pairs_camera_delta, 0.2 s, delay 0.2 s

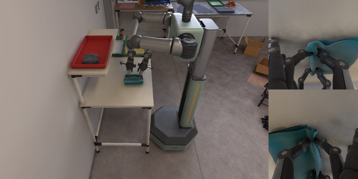R -56 -136 1670, -14 79 59, 9 -59 81, 3, tips 0 -15 144, 23 96 135, 0 6 147, -23 92 138. L 53 -135 1666, -29 73 62, -10 62 -78, 1, tips 0 13 142, 23 -87 141, 0 -6 141, -23 -77 145. Base. Camera 1039, -2 -74 -67

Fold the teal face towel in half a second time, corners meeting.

R: position x=-2 y=-10 z=-20 rotation rx=+0.1 ry=+0.1 rz=+0.0 grip=-3 thumb thumb_x=+0 thumb_y=+23 thumb_z=-12 index index_x=+0 index_y=-8 index_z=+6 middle middle_x=+0 middle_y=-37 middle_z=-26 ring ring_x=+0 ring_y=-5 ring_z=+3 | L: position x=-1 y=-7 z=-21 rotation rx=+0.3 ry=+0.2 rz=-0.1 grip=-1 thumb thumb_x=+0 thumb_y=-19 thumb_z=-9 index index_x=+0 index_y=-2 index_z=-1 middle middle_x=+0 middle_y=+23 middle_z=-13 ring ring_x=+0 ring_y=+0 ring_z=+0 | base forward=+0 left=+0 turn_left=+0.0
